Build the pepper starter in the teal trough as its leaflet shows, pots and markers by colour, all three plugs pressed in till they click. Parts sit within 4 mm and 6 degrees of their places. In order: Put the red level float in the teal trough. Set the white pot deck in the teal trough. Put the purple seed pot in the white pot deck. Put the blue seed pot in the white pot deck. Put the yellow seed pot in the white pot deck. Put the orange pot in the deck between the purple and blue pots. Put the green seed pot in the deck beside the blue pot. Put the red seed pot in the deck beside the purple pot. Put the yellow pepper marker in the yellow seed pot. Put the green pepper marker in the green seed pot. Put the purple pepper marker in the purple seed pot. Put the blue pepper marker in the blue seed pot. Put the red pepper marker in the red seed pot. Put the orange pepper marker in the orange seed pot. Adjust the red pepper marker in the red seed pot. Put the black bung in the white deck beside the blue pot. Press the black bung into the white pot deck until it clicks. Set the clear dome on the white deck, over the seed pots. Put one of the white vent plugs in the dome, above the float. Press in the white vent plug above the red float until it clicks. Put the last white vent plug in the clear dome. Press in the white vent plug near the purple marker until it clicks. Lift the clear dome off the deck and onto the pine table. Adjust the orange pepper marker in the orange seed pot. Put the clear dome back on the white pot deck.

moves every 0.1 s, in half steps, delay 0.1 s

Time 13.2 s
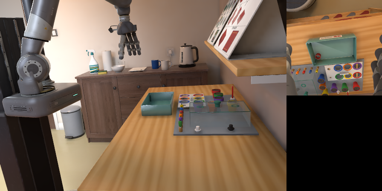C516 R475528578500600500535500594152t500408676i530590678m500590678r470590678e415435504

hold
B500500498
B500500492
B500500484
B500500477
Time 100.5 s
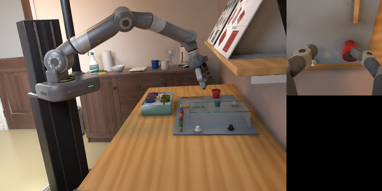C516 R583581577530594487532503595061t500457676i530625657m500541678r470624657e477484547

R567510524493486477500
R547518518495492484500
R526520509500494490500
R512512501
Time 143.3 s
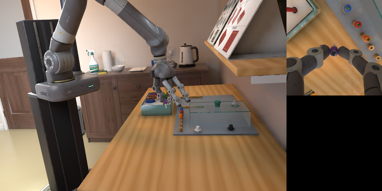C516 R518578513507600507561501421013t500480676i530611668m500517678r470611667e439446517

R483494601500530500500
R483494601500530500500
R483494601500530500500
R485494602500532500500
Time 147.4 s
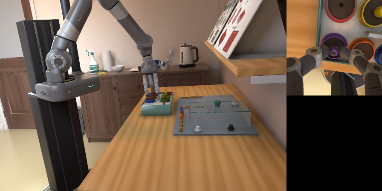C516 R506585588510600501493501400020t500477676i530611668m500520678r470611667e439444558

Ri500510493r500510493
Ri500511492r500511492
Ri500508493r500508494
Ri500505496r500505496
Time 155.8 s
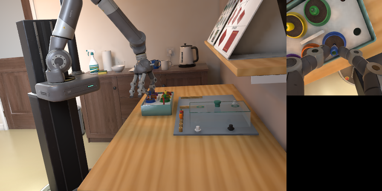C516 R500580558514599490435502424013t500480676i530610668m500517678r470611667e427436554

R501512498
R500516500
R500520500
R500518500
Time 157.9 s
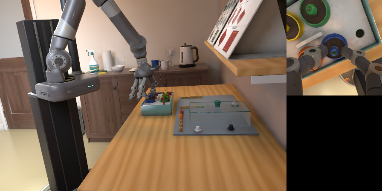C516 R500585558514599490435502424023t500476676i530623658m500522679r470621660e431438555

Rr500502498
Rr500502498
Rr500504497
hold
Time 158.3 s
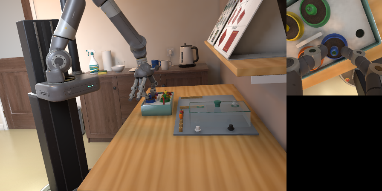C516 R500585558514599490435502424023t500476676i530624657m500522679r470622659e431438555

Rr500502498
hold
R498494499
R498482499
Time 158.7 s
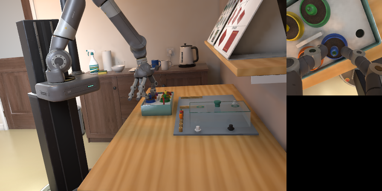C516 R500585558514599490435502424023t500476676i530624657m500522679r470625656e431438555

R500472500
R500464500
R507466490
R520474470501502498500
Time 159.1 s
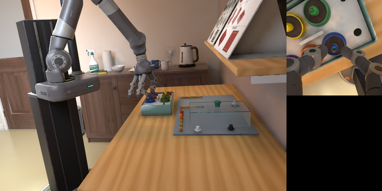C516 R500579558514599490435502424023t500476676i530624657m500522679r470625657e426436554

R535486448498506499500
R549496429498510499500
R556502420497514498500
R560502415496516495500e540518478
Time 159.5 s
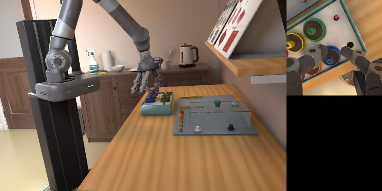C516 R508575547514598489432502427023t500476676i530624657m500522679r470625657e428437550

R560502412496516495500
R560502412495516496500
R560504415495514496500
R560508415495514496500
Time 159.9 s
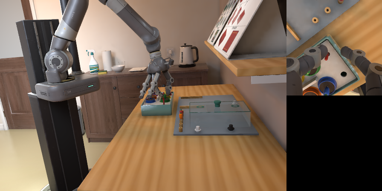C516 R521576528515598485423502436023t500476676i530624657m500522679r470625657e438442546

R555516419496514495500
R545528434496510495500
R534534453497506498500
R518532473
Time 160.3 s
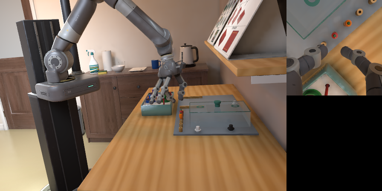C516 R533580510516597481418502443023t500476676i530624657m500522679r470625657e449449541

R507524490
R500510500
hold
hold
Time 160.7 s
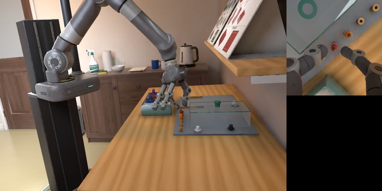C516 R536585507516597480417502444023t500476676i530624657m500522679r470625657e454453540

R498500499
R500504500498502499500
R500512500
R499522502
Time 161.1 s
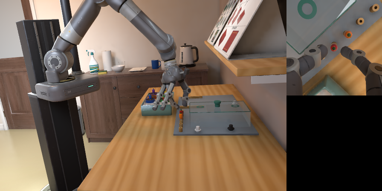C516 R536585507516597480417502445023t500476676i530624657m500522679r470625657e454453541

R499528502
R500530500t500502500m500498500
R500526500
R500516500
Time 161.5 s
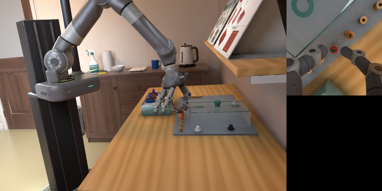C516 R535591507516597479416502445023t500476676i530624657m500522679r470625657e457455541

R500508500
hold
hold
Rt500505500m500494500
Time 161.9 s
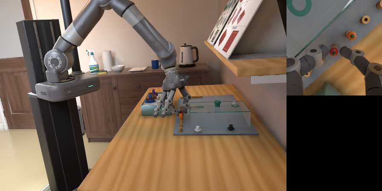C516 R536594507516596479417502445020t500477676i530624657m500520679r470625657e458457541

hold
Rt500506500
Rt500502499i500499501m500496498r500498502
Rt500502498i500496503m500495497r500494505
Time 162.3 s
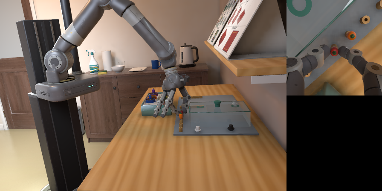C516 R536593507516596479417502445014t500481677i530624657m500518679r470625657e458456541

Ri500495504r500493506
Ri500495504r500494505
Ri500493506m500496499r500493505
Ri500492506
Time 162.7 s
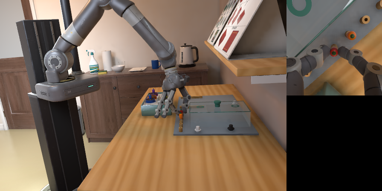C516 R536593507516596479417502445013t500480675i530619662m500517678r470618663e458456541

R499494502i500495504r500495503
R499482502i500499500r500496503
R500472503500498500500i500499500
R500466507500496500500
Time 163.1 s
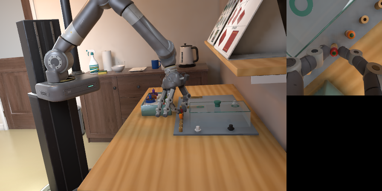C516 R535591507516596479417502445013t500480675i530613666m500517678r470612667e457456541

R497466523500490500500i500497502
R493472545500480500500
R491474561500472500500
R489478567500466500500
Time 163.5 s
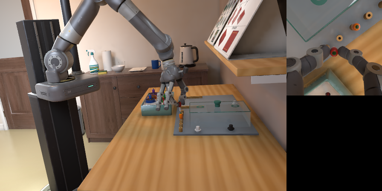C516 R535584514519596481424502436013t500480675i530611668m500517678r470610668e452451543

R490478568500464500500
R491480564502462501500
R492482560502462501500
R492482557500464500500
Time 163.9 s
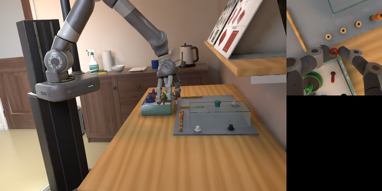C516 R533579531523596488448502415013t500480675i530610668m500517678r470610668e444445544

R492482557500462500500e479488489
R493482555502462501500e482490484
R493482552502464501500e484490488
R493484555500464500500
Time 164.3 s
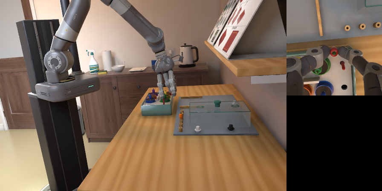C516 R531575542526596494471502404013t500480675i530610668m500517678r470610668e440443542

R493484555500462500500
R494484554502462501500
R494484554502462501500
R495484556500464500500
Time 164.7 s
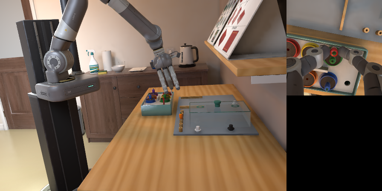C516 R530572554526597502500502400013t500480675i530610668m500517678r470610668e438441541

R492486560500464500500
R491488564503462500500
R492492567503462500500
R492498570500464500500
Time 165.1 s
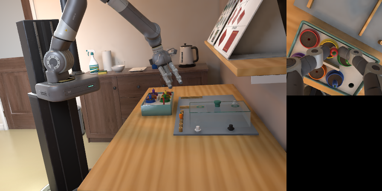C516 R528569568525596509528502404013t500480675i530610668m500517678r470610668e437441540

R491512571500466500500
R491530564502470501500
R496540545502480501500
R497538523
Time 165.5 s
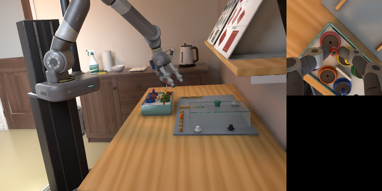C516 R526573583521597515551502414013t500480675i530610668m500517678r470610668e441443541

R498528506
hold
R500502500
hold
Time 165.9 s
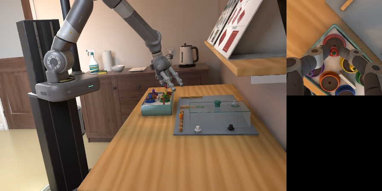C516 R526578585521597515552502415013t500480675i530610668m500517678r470610668e445446542

hold
R500500500498500499500
R500502500497500498500
R500502500496500499500
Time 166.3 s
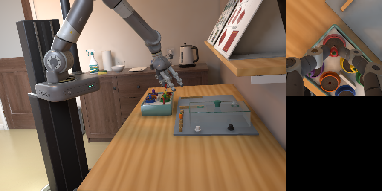C516 R526578585522597515552501415013t500480675i530610668m500517678r470610668e445446543

R500504500496500499500
R500506500497500498500
R499510502
R498512499
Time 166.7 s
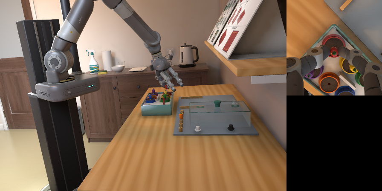C516 R526580585523597512552498415013t500480675i530610668m500517678r470610668e445446545

R500516497
R500518500
R499520502
R500514500
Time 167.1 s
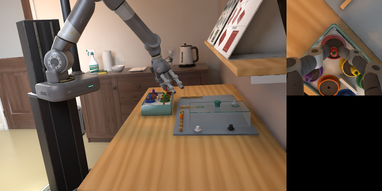C516 R526583585523597512552498415013t500480675i530610668m500517678r470610668e446447546

R498504499
hold
hold
Rt500502500m500497499
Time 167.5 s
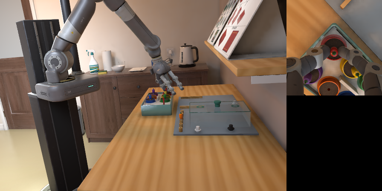C516 R526584585523597512552498415013t500480675i530610668m500517678r470610668e447448546

Rt500501500m500499500
Rt500499500m500501500
Rt500498500m500502500
Rt500496500m500503500
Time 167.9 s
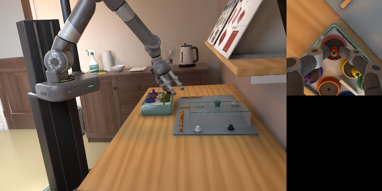C516 R526585585523597512552498415015t500479676i530610668m500518678r470610668e447448546

Rm500503500
Rt500498500i500505497m500503500r500505497
Ri500509493r500509493
Ri500511492r500510492
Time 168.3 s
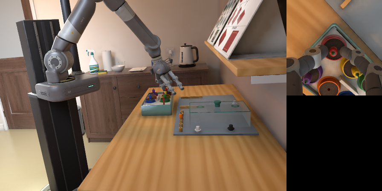C516 R526584585523597512552498415021t500476676i530613666m500521678r470614666e447448546

Ri500509493r500505496
Ri500506495r500504497
Rr500505496
Rt500499500i500501499r500505496
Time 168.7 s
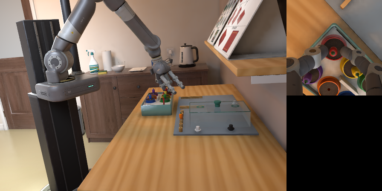C516 R526584585523597512552498415022t500476676i530623659m500522678r470619662e447448546

R500498500i500504497r500505496
R500486500
R500474500i500502498
R500466500
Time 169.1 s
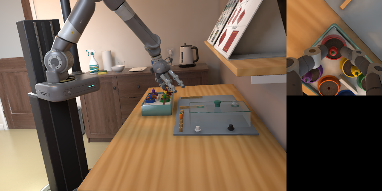C516 R526582585523597512552498415023t500476676i530625657m500522678r470624658e446446546

R501462496
R501462476499500502500
R505468451498502503500
R508484423498506506500
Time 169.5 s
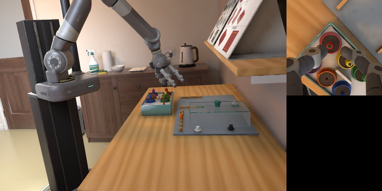C516 R526574581523597511552498415023t500475676i530625657m500522678r470624657e442444544

R510500402497508508500
R511508393498508509500e508508453
R511510393498510509500e512512454
R510512392496512509500e512512461
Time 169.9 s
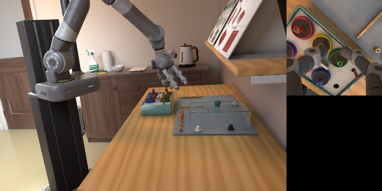C516 R528574560518598509547500412023t500475676i530625657m500522678r470624657e441444536

R510512392496512509500
R510512392497510510500
R510510392497510510500
R510512392497512510500
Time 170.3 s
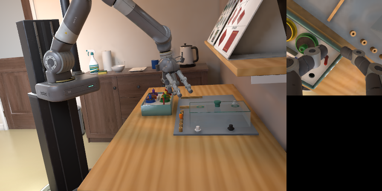C516 R530577535511599505539501408023t500475676i530625657m500522678r470624657e445447527

R511512393497512510500
R511512393497510510500
R510512395496510509500
R507514405497508508500
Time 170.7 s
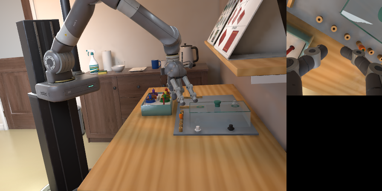C516 R533580511503600503531502405023t500475676i530625657m500522678r470624657e449453519

R507518422499506504500
R506522446499504502500
R503520472
R503512490
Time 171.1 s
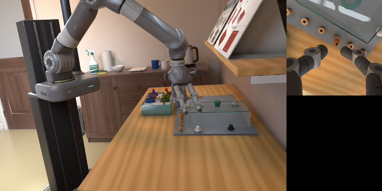C516 R534585496499600502527502404023t500475676i530625657m500522678r470624657e454460511

hold
hold
R499500502
hold
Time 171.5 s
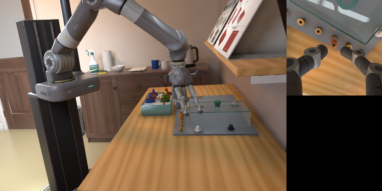C516 R534585496500600502527502404023t500475676i530625657m500522678r470624657e454460511

hold
R499508502
R499518502
R500528500
R500530500m500499500
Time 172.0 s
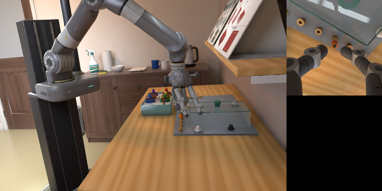C516 R534587496500600502527502404023t500475676i530625657m500522678r470624657e455461511

R500526500t500503499i500497502m500494498r500497502
R500520500t500502500i500500499m500499500r500500499
R500512500i500501499r500501499
hold
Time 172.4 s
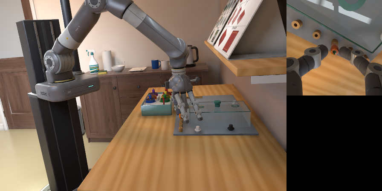C516 R534593496500600502527502404019t500477675i530622658m500519677r470622659e457464510

Rm500501500
Rt500504500m500495500
Rt500505500
Rm500495500
